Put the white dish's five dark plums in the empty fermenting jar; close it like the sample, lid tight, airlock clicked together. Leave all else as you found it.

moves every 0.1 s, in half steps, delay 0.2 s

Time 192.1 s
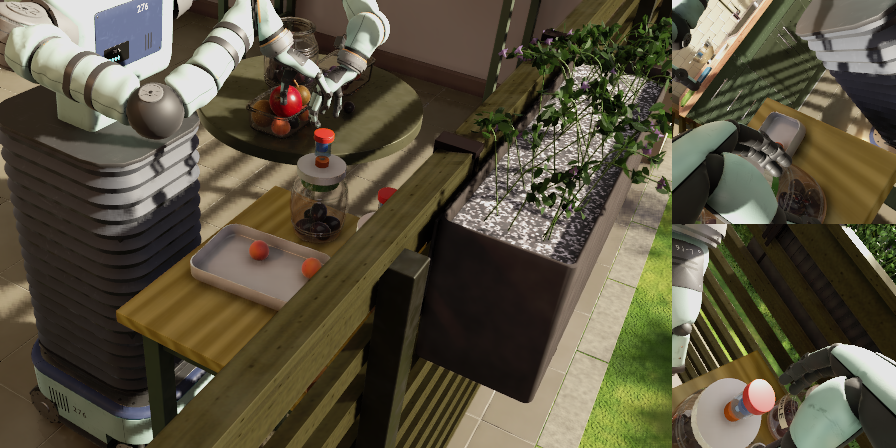C535 R497660578501600500597499477068t513499605i518579605m503580605e439640520 L512683608500600500569500573050t512492605i518430605m504429606e501600677

R490496500
hold
hold
hold
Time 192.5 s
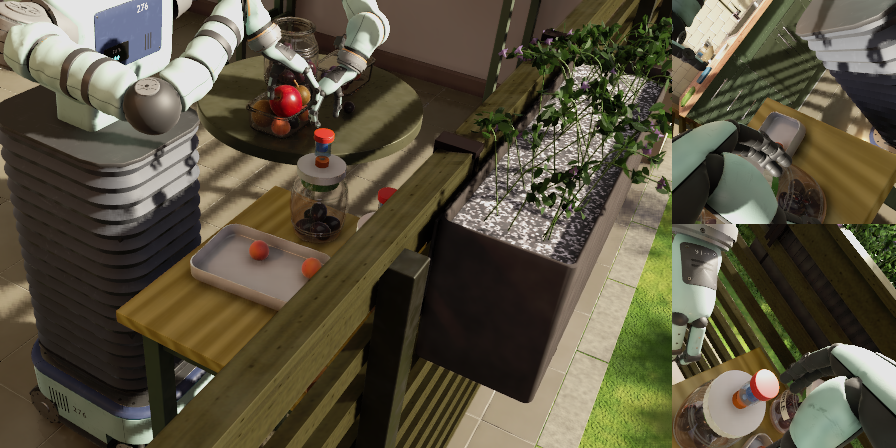C535 R494659578500600500597500477070t513498605i518580605m503580605e439638520 L512683608500600500569501573050t512492605i518430605m504429606e502600677

hold
hold
hold
hold
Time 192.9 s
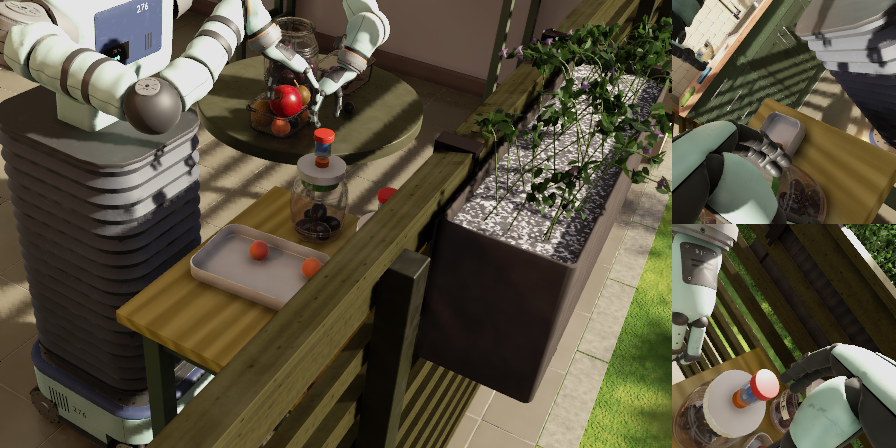C535 R494659578500600500597500477070t513498605i518580605m503580605e439638520 L512683608500600500569500573050t512492605i518430605m504429606e501600677

hold
hold
hold
hold
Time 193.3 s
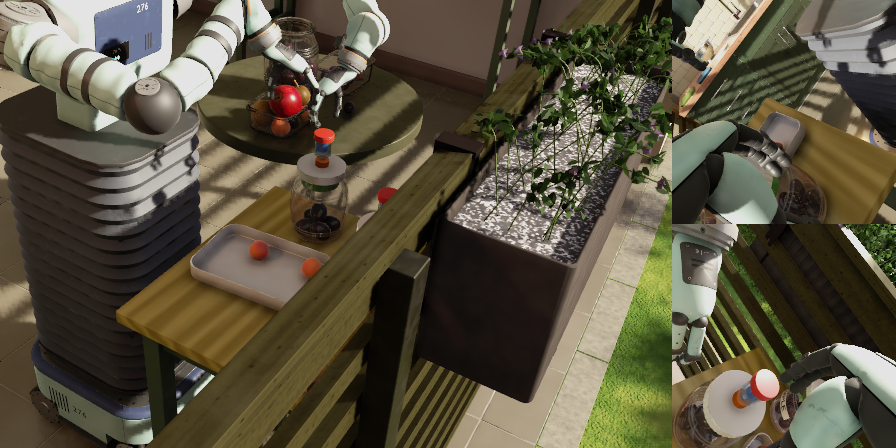C535 R494659578500600500597500477070t513498605i518580605m503580605e439638520 L512683608500600500569500573050t512492605i518430605m504429606e501600677

done
